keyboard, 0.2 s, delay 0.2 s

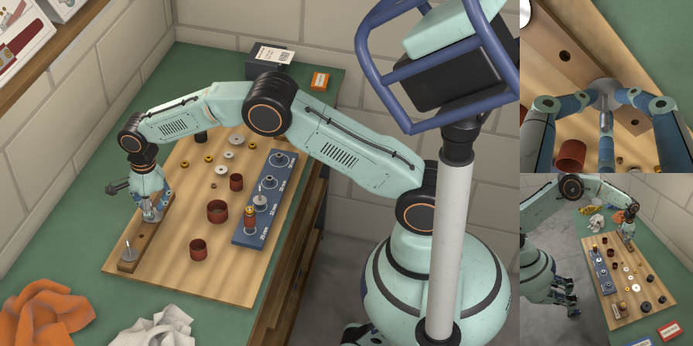R -273 1209 1134, 1 100 0, -2 0 100, 24, tips 0 -20 146, 17 10 147, -17 10 147. Base. Camera 1268, 0 69 72, 100 0 0

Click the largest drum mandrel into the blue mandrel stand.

> x2 thumb 0 3 0 index -2 -2 0 middle 2 -2 0
